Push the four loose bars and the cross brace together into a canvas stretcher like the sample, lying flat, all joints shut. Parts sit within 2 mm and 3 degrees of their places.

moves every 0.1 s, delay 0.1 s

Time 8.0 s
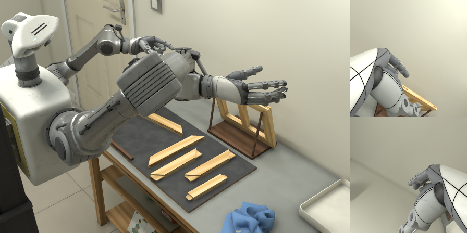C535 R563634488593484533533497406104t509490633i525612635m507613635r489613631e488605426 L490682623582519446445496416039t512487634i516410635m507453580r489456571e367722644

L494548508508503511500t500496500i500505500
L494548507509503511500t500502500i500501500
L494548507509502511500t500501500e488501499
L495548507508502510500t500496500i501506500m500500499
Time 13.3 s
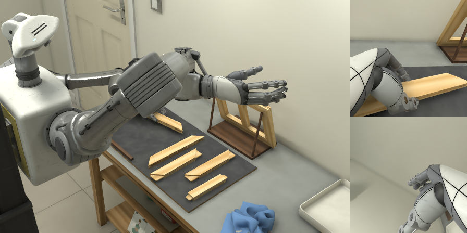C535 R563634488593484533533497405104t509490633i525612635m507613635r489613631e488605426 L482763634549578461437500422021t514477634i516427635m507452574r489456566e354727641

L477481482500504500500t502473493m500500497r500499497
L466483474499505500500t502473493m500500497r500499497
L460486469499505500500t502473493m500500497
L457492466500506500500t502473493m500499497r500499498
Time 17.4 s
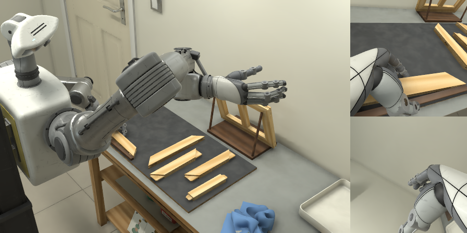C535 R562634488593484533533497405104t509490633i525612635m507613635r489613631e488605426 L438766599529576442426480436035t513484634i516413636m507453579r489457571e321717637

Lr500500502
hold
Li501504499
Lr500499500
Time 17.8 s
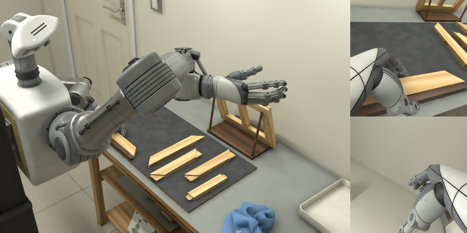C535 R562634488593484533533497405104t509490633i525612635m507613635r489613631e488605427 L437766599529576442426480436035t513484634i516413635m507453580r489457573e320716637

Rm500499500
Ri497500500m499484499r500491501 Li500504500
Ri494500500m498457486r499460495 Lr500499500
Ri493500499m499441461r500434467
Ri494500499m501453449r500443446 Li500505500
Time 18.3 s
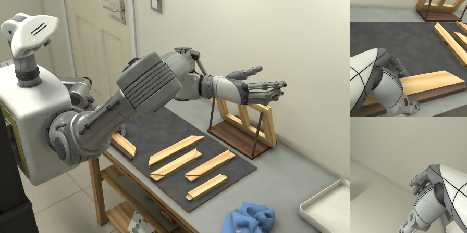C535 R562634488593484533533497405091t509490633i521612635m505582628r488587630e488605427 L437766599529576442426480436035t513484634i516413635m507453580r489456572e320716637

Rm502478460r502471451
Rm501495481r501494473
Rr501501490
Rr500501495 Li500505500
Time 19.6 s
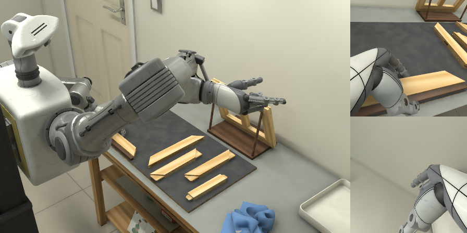C535 R564645487595499532532505406073t509490633i516612634m506547581r489544572e490608424 L437766599529576442426480436034t513484634i516414636m507453580r489456571e320716637

R494547497507498524500e505512489 Lr500500501
R488551500509498526500e506514488
R482553505511497528500e507517487 Li500505499
R476555510513496531500e507519486
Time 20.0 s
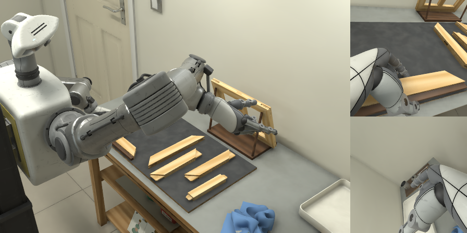C535 R561666486589527536529526408074t509490633i516612634m506547581r489544572e492613419 L437766598529576442426480436035t513484634i516414636m507453580r489457572e320716637

R469553515516495532500e507521485
R462549522520495533500e508524484
R457540529523496534500e508526484 Li500506500
R453530536526496535500e508529484 Lr501499500
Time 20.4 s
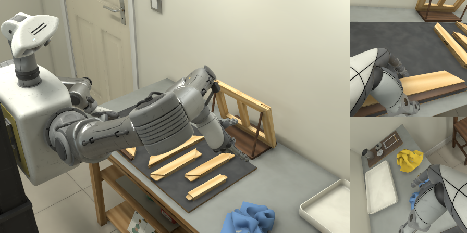C535 R547691494568554550514558420074t509490633i516612634m506547581r489544572e495621413 L437766598529576442426480436035t513484634i516414635m507453580r489457572e320716637

R452518541529497535500e509533483
R455504545533499535500e510536484
R461489547535502535500
R471476546537505534500 L499500499
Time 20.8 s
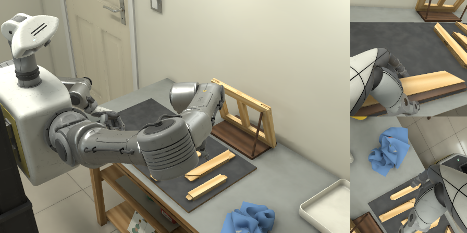C535 R526700512538554575477584451074t509490633i516612634m506547581r489544572e498632408 L437766598529576442426480436034t513484634i516414635m507453580r490456571e320717637

R484465543538509533500 Lr499500500
R500457537538513533500
R516456529537516533500e510550491
R532460521535520533500e509549493 Li501506499
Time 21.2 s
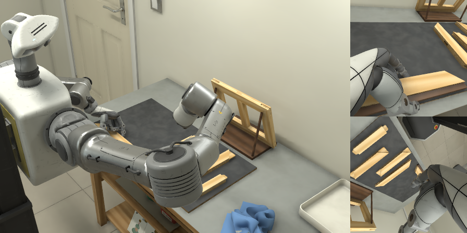C535 R518685532531525592432573503074t509490633i516612634m506547581r489544572e502647403 L437766599529576442426480436034t513484634i516414635m507453580r489456571e320716637

R547469511531524533500e508549497
R557483502526526534500e507550497
R563501495521528536500e506547500 Li501506500
R565521491516528538500e505546503
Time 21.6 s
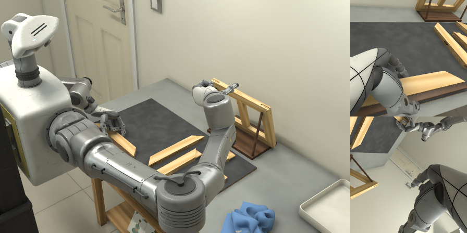C535 R538671538555507583417520553074t509490633i516612634m506547581r489544572e505665401 L437766599529576442426480436034t513484634i516415635m507453580r489456571e320717637

R560541488511527539500e504546504
R550555486506525539500e503543506
R537566486501522541500e503540509
R526568488499520541500e503533509
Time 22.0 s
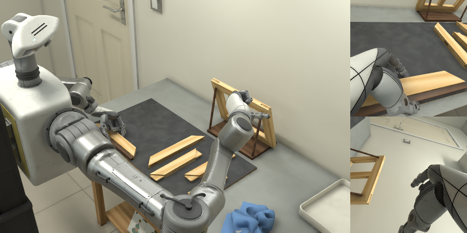C535 R566688532572535560449468580074t509490633i516612634m506547581r489544572e507682403 L437766599529576442426480436034t513484634i517415635m507453580r489457571e320717637

R512568489497517542500e502530509
R502562490497514542500e502524509 Li500505500
R492555492497511541500e502519508
R485547494498509540500e503516509
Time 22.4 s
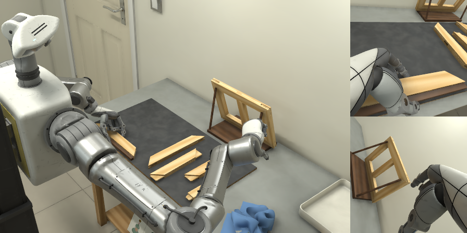C535 R572720527548577543497453588074t509490633i516612634m506547581r489544572e507694406 L437766599529576442426480436034t513484634i516415635m507453580r489456571e320716637

R479538496498507538500e503513508 Lr501500500
R474529498498505536500e503509507
R471522499498503534500e503508507
R469515501499501532500e503508507
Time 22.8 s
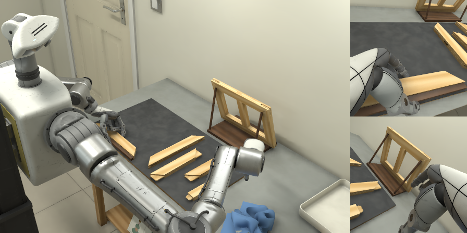C535 R562739525502593537532464588074t509490633i516612634m506547581r489544572e508700409 L437766598529576442426480436034t513484634i516415636m507453580r490456571e320717637

R469509502500500530500e502508506
R469504502500499527500
R471500502500498524500
R474497502500498521500 Lr499500500
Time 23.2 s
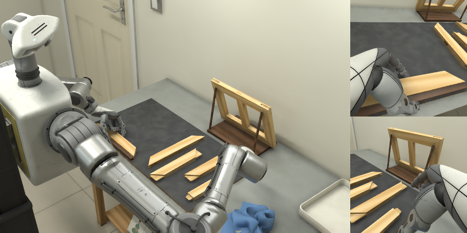C535 R547744526461584537545483588074t509490633i516612634m506547581r489544572e508703411 L437766599529576442426480436034t513484634i516415636m507453580r490456571e320716637

R477495502500497518500
R480494502501497516500
R484494501501497513500 Li501505499
R488495500501498510500
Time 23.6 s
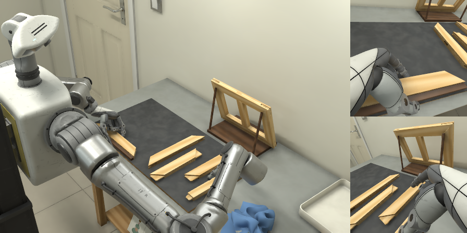C535 R535742527437569535545496589074t509490633i516612634m506547581r489544572e509705413 L437766599529576442426480436034t513484634i516414636m507453580r489457571e320716637

R491495500500498507500 Lr500500501
R494497500500499504500
hold
hold
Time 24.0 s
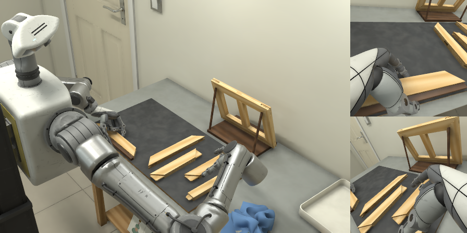C535 R531740527429562534543500590074t509490633i516612634m506547581r489544572e509706413 L437766599529576442426480436034t513484634i517414635m507453580r489457572e320716637

hold
Li500505500
Lr501500500
R498498499
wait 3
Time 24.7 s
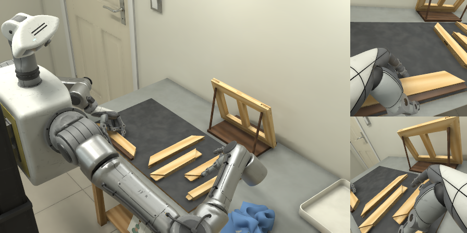C535 R531740527429561534543500590074t509490633i516612634m506547581r489544572e509706413 L437766598529576442426480436034t513484634i516414635m507453580r490457572e320716637

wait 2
Lr499499499
hold
R499499500500499500500t500503501i500493502 L499499499i500503500
R499500500500495500500t501507501i500490502 L500496499502500497500t500496500i500501500
R499501501500490500500t501510500i500487501 L500491500505500494500t500495500i501506500r500501500
R500503502500485499500t502511500i500488500 L500486500508500491500t501487498i502514498m500500497r500500498
R501505502500483499500t501509500i500490500 L499482501510500488500t501480496i502523496r500500497
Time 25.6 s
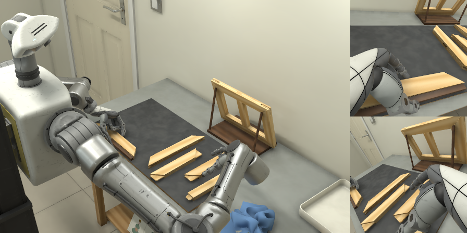C535 R531740527426561528536500593062t510497634i516602636m506547581r489544572e510708416 L437765599532577445425485436031t513481634i516415635m507453580r489456571e319716636

R500506502500482499500t501509500i500490500 L496481510506497490500t502478495i502522495m500500496
R499506503500481499500t502510500i500490500 L492481522500495495500t499508502i499490502m500500502r500501502
R499507503499481498500t502510500i500490500 L489480532497493497500t497516503
R500508503499482497500t502510500i500496500 L487478538497491497500i498482503m500500502
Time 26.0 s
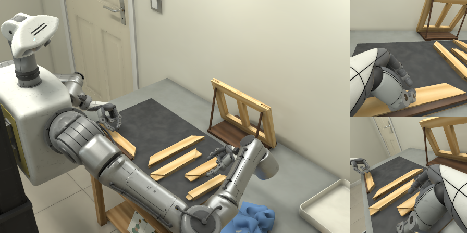C535 R531743527422562508509499600043t512508634i516589636m506547581r489544572e516712429 L436757604543577453426500432002t517463631i518436632m507453576r489456568e312712634

R499509502500482496500t500499500 L486477540497490496500m500500502
R498510502500482496500t500508499i501490498m500500498r500500498 L486477540497490496500
R498510502501482496500t500497500i500498500m500500499r500500499 L486478541497490496500
R499511503501482495500t500502500i500499500 L486479542497490495500
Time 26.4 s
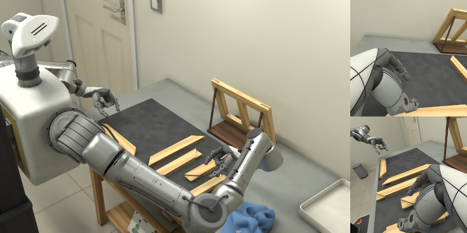C535 R531748527426566487482500598034t513515634i516582635m506547580r489544571e521714441 L431747621554572456437500423028t514480634i516418635m507453580r489457571e303695635

R498512502501482494500t500502501m500500501r500500501 L487481543497490495500
R498513502502482494500t501514499i501487498m500500499r500500499 L486482543497490495500
R498514501503483494500t500501500i500501500m500500501r500500501 L486483543497490495500
R497514501503483494500t500499500i500503500e506496519 L486484543497489495500
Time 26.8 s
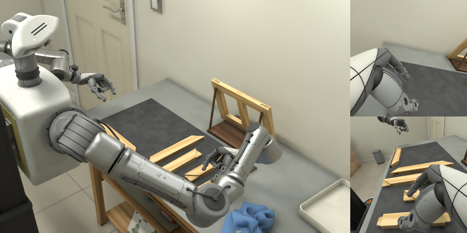C535 R531754527437571470456499590027t514520634i517579635m507547580r489544571e523716453 L426738640564566462449500414029t514480634i516418635m507453580r489457571e298678634

R498512500503486494500t499496500m500500501e508490514 L485485543498489495500
R499509500503489496500e505493510 L485486542499490495500
R499505500502494498500 L488489536499491496500
L491493527499493497500
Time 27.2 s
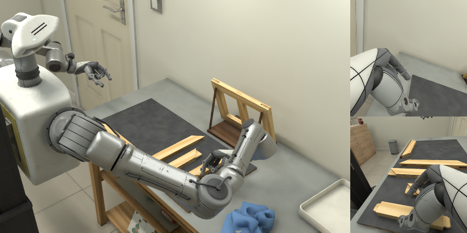C535 R531759528450577461438499579028t514520634i517582635m507547580r489544572e525713458 L420731660574560470462500407029t514480634i516418635m507453580r489457571e298664633

R500500499500500499500 L494496515499496498500
L497498504
hold
hold
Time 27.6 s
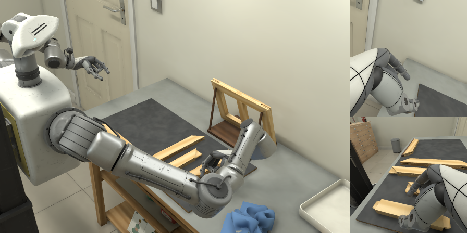C535 R531760528451578460437500578028t514520634i517582635m507547580r489544572e525713459 L418729668578557474468500405029t514480634i516418635m507453580r489457571e299660633

R499499499
hold
L499499497
hold
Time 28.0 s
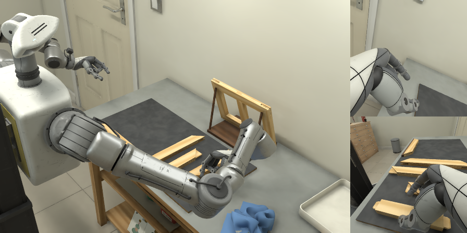C535 R531760528451578460437500578028t514520634i517582635m507547580r489544572e525713459 L418730668578557474468500405029t514480634i516418635m507453581r489457571e299660633

hold
hold
R500505499t500503500i499498500
R500511498500499500500t501505500i500496500
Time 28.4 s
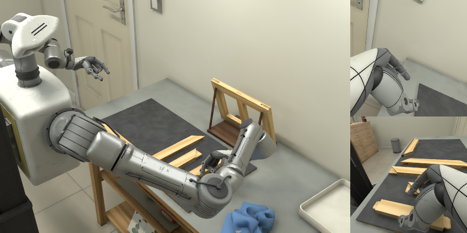C535 R531760528451578461437500578028t514520634i517582635m507547580r489544572e525713459 L418730667578557474468500405029t514480634i516418635m507453581r489457571e299661633

R499514498
R499513499t501504500i500496500
R499510499t501503500i500496500
R500507499
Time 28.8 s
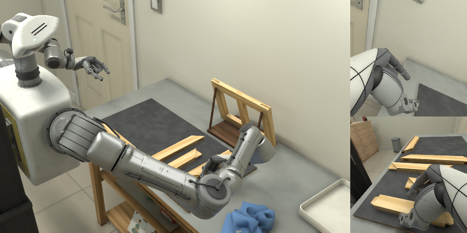C535 R531766527451578460436500577021t514525634i517578635m507547580r489544572e524716460 L418730667578557474468500405029t514480634i516418635m507453581r489457571e299661633

Rt501503500i500496500
Ri500496500
Rt500503500
Rt500499500i499500500
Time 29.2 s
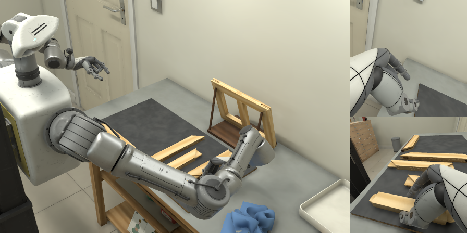C535 R531768527451578460436500577016t515528634i517574635m507547580r489544572e524717460 L418730667578557474468500405029t514480634i516418635m507453581r489457571e299661633

Rt501508498i501492498m500500499r500500498
Rt501518495i502482495m500500496r500500497
Rt502525492i503475492r500500497
Rt502523493m500500497r500500497
Rt502524492i504477492m500500497r500500497
